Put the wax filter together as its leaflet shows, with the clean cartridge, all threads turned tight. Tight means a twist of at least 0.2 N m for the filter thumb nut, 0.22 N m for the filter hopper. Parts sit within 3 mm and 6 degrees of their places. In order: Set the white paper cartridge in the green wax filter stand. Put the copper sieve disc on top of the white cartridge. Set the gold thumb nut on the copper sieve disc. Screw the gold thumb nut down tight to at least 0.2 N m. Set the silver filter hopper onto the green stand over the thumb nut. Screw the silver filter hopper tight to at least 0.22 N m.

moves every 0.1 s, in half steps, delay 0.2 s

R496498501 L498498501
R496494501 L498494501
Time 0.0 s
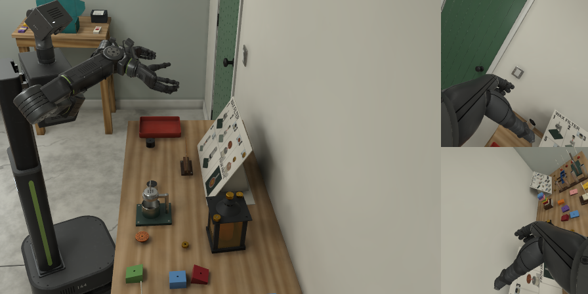C534 R469645572591507540536532412081t513490603i518589604m503590605r489590602l476588586e372654524 L425690713577522440436512424081t513510603i518411604m503411605r489410602l476412586e330741737

R496480499e500482500 L496480499e500482500
R497460499e500464500 L496462499e500464500
R496442499e500448500 L496442499e503446501
R496432499e503440501 L496432499e506438504
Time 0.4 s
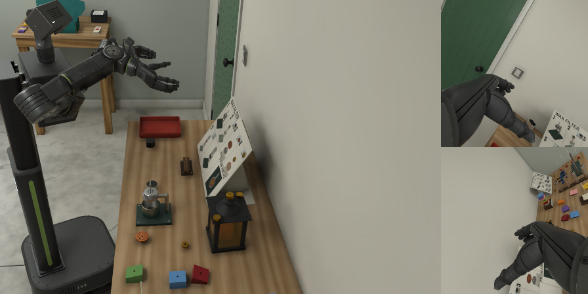C534 R469643572591507540536532412081t513490603i518589604m503590605r489590602l476588586e372653524 L425688713577522440436512424081t513510603i518411604m503411605r489410602l476412586e330741737

R496434501e501440502 L498434501e505438503
R498438501e501442502 L498438501e503440501
R498448501e500446500 L498450501e495448497
R496464499e499458498 L496464499e490460495
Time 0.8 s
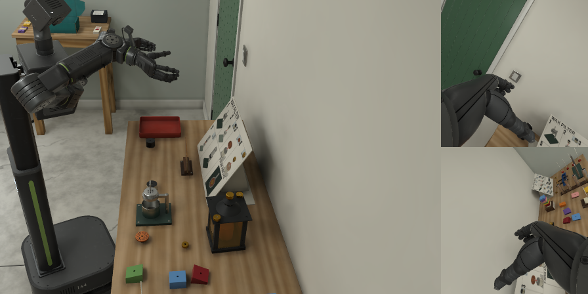C534 R469633572591507540536532412081t513490603i518589604m503590605r489590602l476588586e372645524 L425678713577522440436512424081t513510603i518411604m503411605r489410602l476412586e331732738

hold
R496492499
L498498501
hold
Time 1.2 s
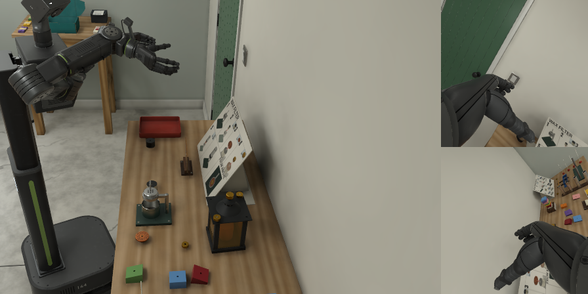C534 R469628572591507540536532412081t513490603i518589604m503590605r489590602l476588586e372637524 L425673713577522440436512424081t513510603i518411604m503411605r489410602l476412586e330725737

hold
hold
B500499499
B500497491
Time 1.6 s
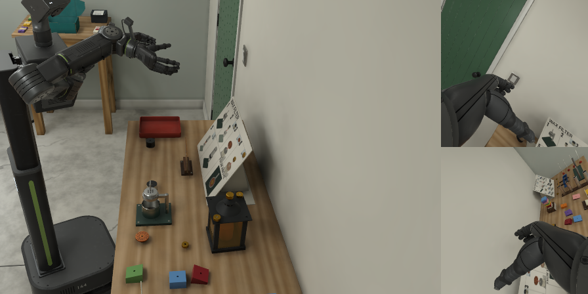C534 R469628572591507540536532412081t513490603i518589604m503590605r489590602l476588586e372637524 L425673713577522440436512424081t513510603i518411604m503411605r489410602l476412586e330724737

B501493479
B501488465
B501483453
B501479442
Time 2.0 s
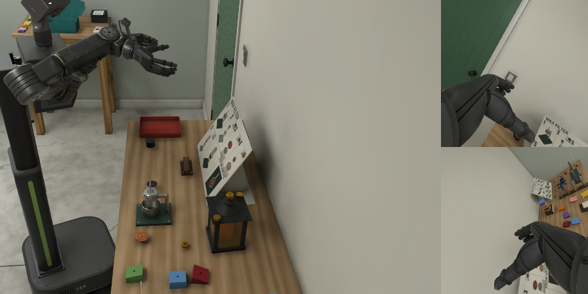C534 R467627566593507536532531411081t513490603i518589604m503590605r489590602l476588586e370637521 L429673709574522436433512426081t513510603i518411604m503411605r489410602l476412586e334724736

B502477433
B501475427
B501473423
B501473422
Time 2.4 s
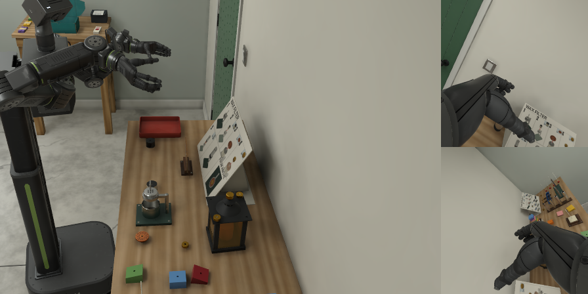C534 R459628534598507519516532407081t513490603i518589604m503590605r489590602l476588586e356637509 L447673681562522424421512439081t513510603i518411604m503411605r489410602l476412586e355724727

B501474424
B501475429
B501477435
B501480444
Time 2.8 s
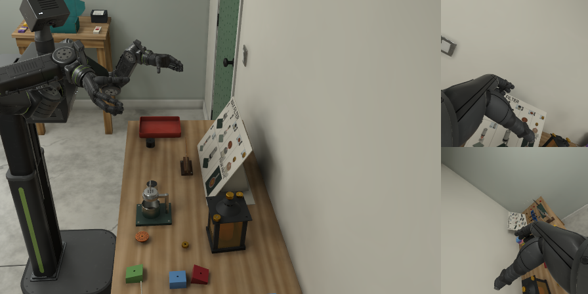C534 R440628497600507497495532405081t513490603i518589604m503590605r489590602l476588586e334637497 L461673643543522413410512458081t513510603i518411604m503411605r489410602l476412586e382724709

B501484454
B501489467
B501494481
hold
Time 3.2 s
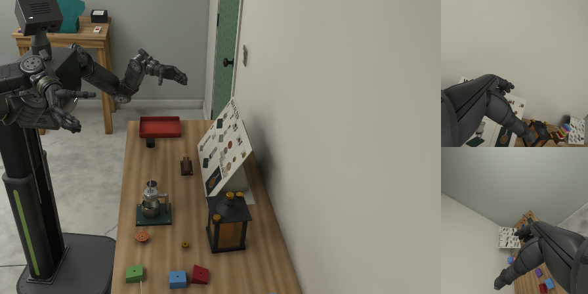C534 R422628475598507481480532407081t513490603i518589604m503590605r489590602l476588586e316637490 L466673616529522407405512473081t513510603i518411604m503411605r489410602l476412586e399724691

hold
hold
hold
hold
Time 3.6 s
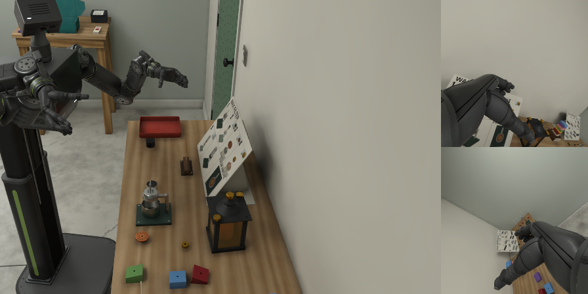C534 R420628473598507479478532408081t513490603i518589604m503590605r489590602l476588586e312637489 L466673613527522406404512475081t513510603i518411604m503411605r489410602l476412586e402724688

hold
hold
hold
E501500
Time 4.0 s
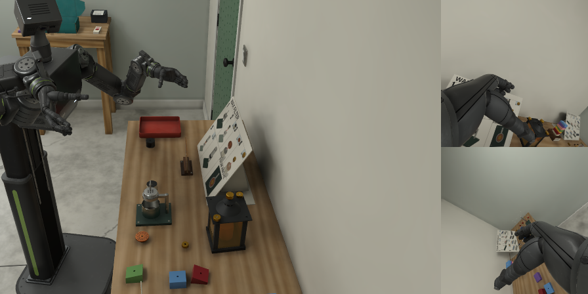C534 R420628472598507479478532408081t513490603i518589604m503590605r489590602l476588586e312637489 L466673613527522406404512475081t513510603i518411604m503411605r489410602l476412586e402724687

E514500
E542500
E575499
E602499
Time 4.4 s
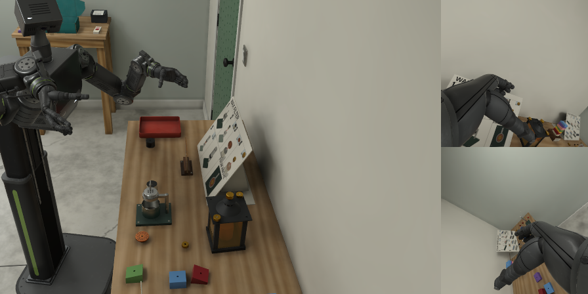C534 R420628473598507479478532408081t513490603i518589604m503590605r489590602l476588586e312637489 L466673613527522406404512475081t513510603i518411604m503411605r489410602l476412586e402724687

E611499
E600499
E569500
hold
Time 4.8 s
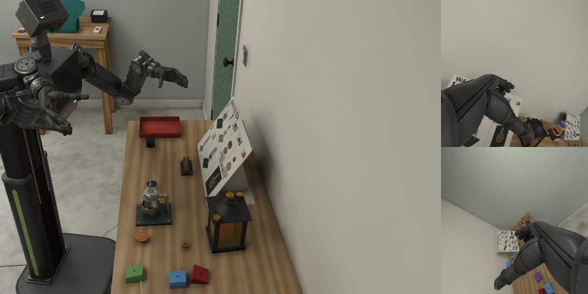C534 R420628473598507479478532408081t513490603i518589604m503590605r489590602l476588586e312637489 L466673613527522406404512475081t513510603i518411604m503411605r489410602l476412586e402724687

hold
hold
hold
hold
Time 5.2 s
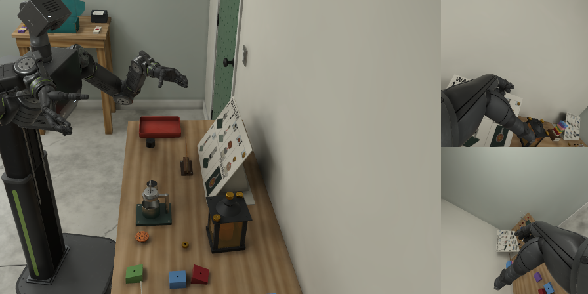C534 R420628473598507479478532408081t513490603i518589604m503590605r489590602l476588586e312637489 L466673613527522406404512475081t513510603i518411604m503411605r489410602l476412586e402724687

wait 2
Lm500502500
Li498500500m500517498r500511501l500503502
Li496500500m500540486r500539494l501520506
Li496500500m501547466r501551474l505547495
Li497500500m502533462r502540458l506551471
Lm502513472r502518461l504532461
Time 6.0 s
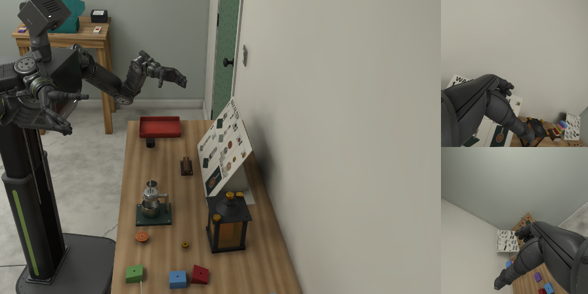C534 R420628473598507479478532408081t513490603i518589604m503590605r489590602l476588586e312637489 L466673613527522406404512475077t513510603i516411604m503431602r489426603l477418589e402724687

Lm501503488r500504479l501508473
Lr501501493l500499487
Lt500499500i500501500r500500498
L494512496503502501500t500494501i500506501
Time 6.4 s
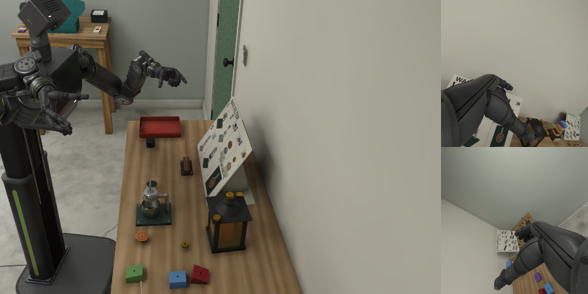C534 R420628473598507479478532408081t513490603i518589604m503590605r489590602l476588586e312637489 L466673613527522406404512475061t513511603i513411604m505463563r491466558l482468555e402724687

L489532487507504502500t500491501i500509501r500500499
L483564474513510502500t500492501i500508501
L476590462518514504500t500497501i500504501
L471612453523516505500t500486501i500514501m500500498r500500498l500500498
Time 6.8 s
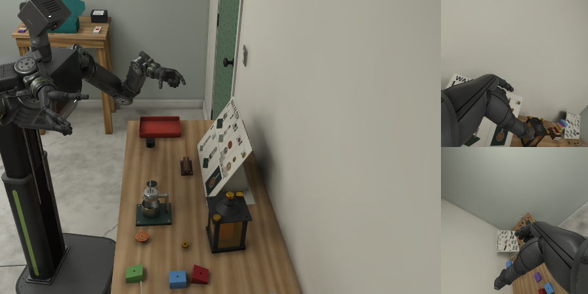C534 R420628473598507479478532408081t513490603i518589604m503590605r489590602l476588586e312637489 L466675612526523406404512476052t513505604i513417605m505464563r492466556l482467551e401725688

L468620450525518506500t500499500i500501500m500500499r500499500l500500499
L467624448527518506500t500488500i500512500m500500499r500500499
L467624448528520507500t500505499i500494499m500500501r500500501
L467626448528520507500
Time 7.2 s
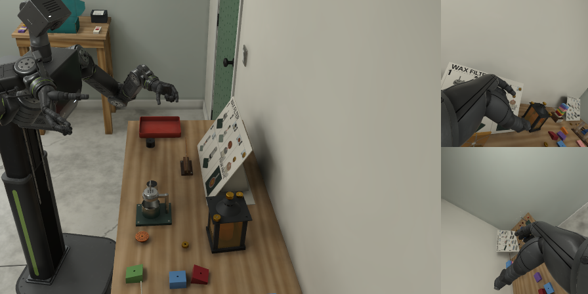C534 R420628473598507479478532408081t513490603i518589604m503590605r489590602l476588586e312637489 L462691605519534408402512485036t513495605i513428606m505464562r492466555l482467549e395729688

L467626448528520507500
L467626448527518506500e486514490
L467624448527518506500e490514484
L467624448527518506500e493514479
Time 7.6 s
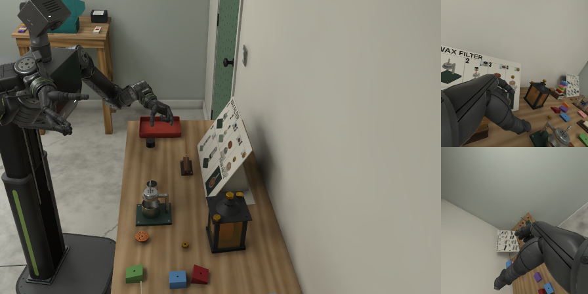C534 R420628473598507479478532408081t513490603i518589604m503590605r489590602l476588586e313637489 L457712597508548413401510497043t513499605i513423605m505464562r492466555l482467550e391732687

L467624446526520508500e497514473
L467626446526520508500
L469626445526518508500
L471610453525516504500
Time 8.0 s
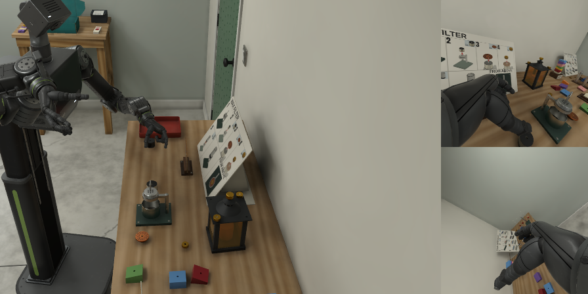C534 R420628473598507479478532408081t513490603i518589604m503590605r489590602l476588586e313637489 L451732588498561420401507508044t513500604i513422605m505464562r492466555l482467550e389734684

L476590462520514504500
L483560476514510504500
L490532489
hold
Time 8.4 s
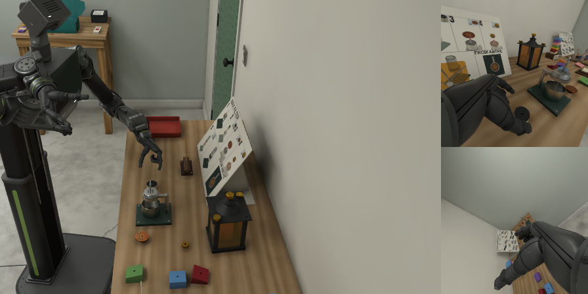C534 R420628473598507479478532408081t513490603i518589604m503590605r489590602l476588586e313637489 L447749581489569429402502517044t513500604i513422605m505464562r492466555l482467550e389737678

L496502501502500499500
hold
hold
hold
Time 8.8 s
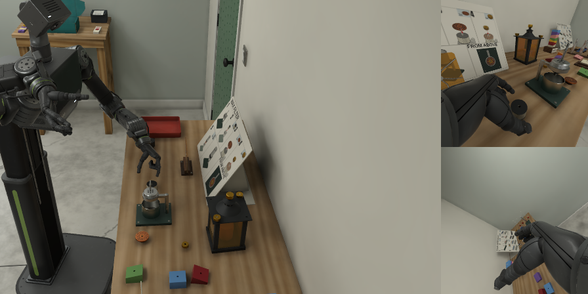C534 R420628473598507479478532408081t513490603i518589604m503590605r489590602l476588586e312637489 L445755578486572433402500520044t513500604i513422605m505464562r492466555l482467550e389737676

L511516490t500496500i500504500
L521534480
L524546477t500491501i500509501m500500498r500500498l501500499
L518546479t499500500i500501500m500499500r499500500l501500501
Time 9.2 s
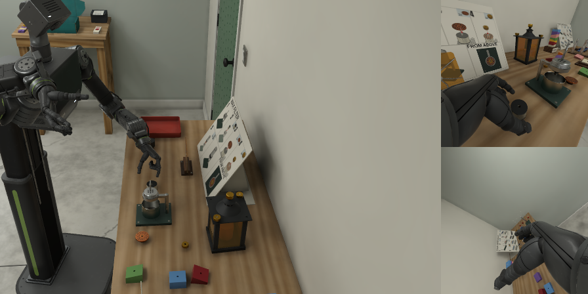C534 R420628473598507479478532408081t513490603i518589604m503590605r489590602l476588586e312637489 L446756578486573433402500520042t513498604i513424605m505464562r492466555l482467550e389737676

L509544484t500495500i500506500r500500499l501500500
L502540489t500501500i500497500m500500501r500500501l500500501
L498528494t500501500
L497516499
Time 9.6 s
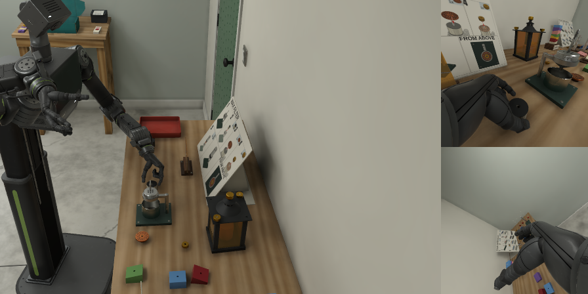C534 R420628472598507479478532408081t513490603i518589604m503590605r489590602l476588586e312637489 L449764574486573433402500521034t513493605i513430606m505463562r491466555l482467550e391738672

hold
hold
hold
hold
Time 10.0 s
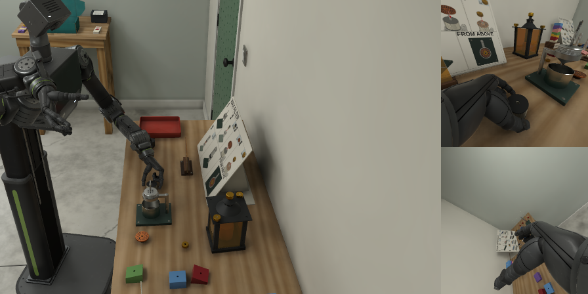C534 R420628473598507479478532408081t513490603i518589604m503590605r489590602l476588586e312637489 L449767573486573433402500520037t512495605i513426606m505463562r492466556l482467550e390739670

hold
hold
L497496503
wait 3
Lt500499500
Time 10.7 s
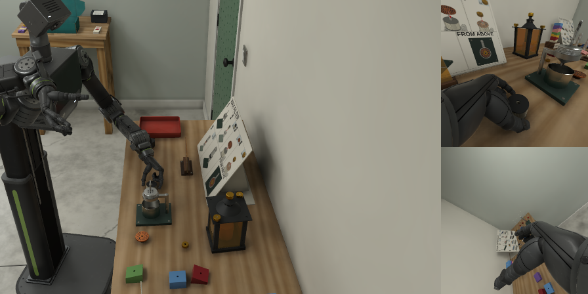C534 R420628473598507479478532408081t513490603i518589604m503590605r489590602l476588586e312637489 L449767573486573433402500520037t512495605i513426606m505463562r492466556l482467550e390739670

Lt500493500i500506500
Lt500490500i500510500
Lt500490500i500510500
Lt500491500i500510500
Lt500493500
Lt500498499i500507499
